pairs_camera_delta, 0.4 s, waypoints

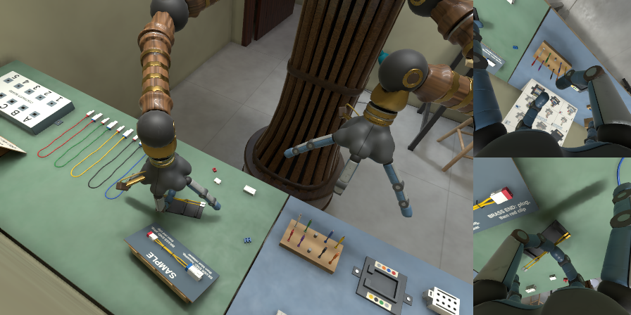R -190 118 842, -6 63 77, 20 -75 63, 0, tips 0 -8 162, 136 0 165, 0 8 162, -137 0 165. L 250 69 697, -22 82 53, 52 -37 77, 26, tips 0 23 163, 146 0 157, 0 -22 163, -146 0 157. Base. Camera 1577, 6 -63 -77

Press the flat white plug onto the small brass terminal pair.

R: position x=+3 y=-52 z=-59 rotation rx=-0.1 ry=+6.0 rz=+3.3 grip=+1 thumb thumb_x=+0 thumb_y=+2 thumb_z=-2 index index_x=+0 index_y=+0 index_z=+0 middle middle_x=+0 middle_y=-3 middle_z=-2 ring ring_x=-3 ring_y=+0 ring_z=-2 | L: position x=-26 y=-7 z=+13 rotation rx=+1.3 ry=+0.3 rz=+0.5 grip=-1 thumb thumb_x=+0 thumb_y=+0 thumb_z=+0 index index_x=+0 index_y=+0 index_z=+0 middle middle_x=+0 middle_y=+0 middle_z=+0 ring ring_x=+0 ring_y=+0 ring_z=+0 | base forward=+0 left=+0 turn_left=+0.0
